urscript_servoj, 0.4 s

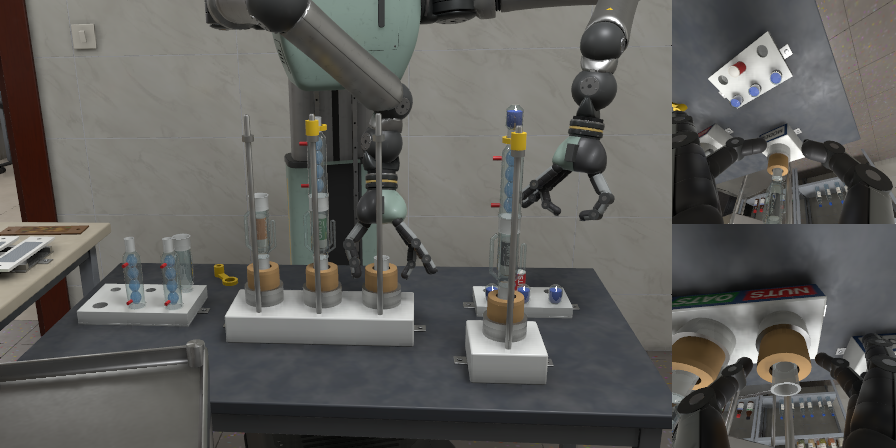R joints 94 -4 -130 108 -62 -24 128, 436 -19 117, 33 -10 -94, 30 95 1, 72, tips 0 -46 145, 23 89 139, 0 44 147, -23 93 137. L joints 104 66 -124 112 -54 0 -9, 488 320 203, 14 -21 -97, 80 60 -1, 35, tips 0 27 129, 23 -100 131, 0 -25 130, -23 -102 129. Torso joints 794. Base. Camera 1655 -339 611, -93 18 -31, 20 98 -3
servoj([1.6447, -0.0693, -2.2657, 1.8787, -1.0892, -0.4158, 2.2420]) # right
rq_move(110) # right
set_thumb([0.000, -0.046, 0.145]) # right
set_index([0.023, 0.089, 0.139]) # right
set_middle([0.000, 0.044, 0.147]) # right
set_ring([-0.023, 0.093, 0.137]) # right
servoj([1.8073, 1.1535, -2.1558, 1.9556, -0.9492, 0.0046, -0.1624]) # left
rq_move(184) # left
set_thumb([0.000, 0.027, 0.129]) # left
set_index([0.023, -0.100, 0.131]) # left
set_middle([0.000, -0.025, 0.130]) # left
set_ring([-0.023, -0.102, 0.129]) # left
set_torso([0.794])
set_base([0.000, 0.000, 0.0000])

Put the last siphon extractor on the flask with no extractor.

servoj([1.6859, -0.0518, -2.2314, 1.9245, -1.1208, -0.3917, 2.2630]) # right
rq_move(104) # right
set_thumb([0.000, -0.047, 0.145]) # right
set_index([0.023, 0.102, 0.129]) # right
set_middle([0.000, 0.045, 0.147]) # right
set_ring([-0.023, 0.102, 0.130]) # right
set_index([0.023, -0.104, 0.128]) # left
set_middle([0.000, -0.026, 0.131]) # left
set_base([0.000, 0.000, 0.0005])
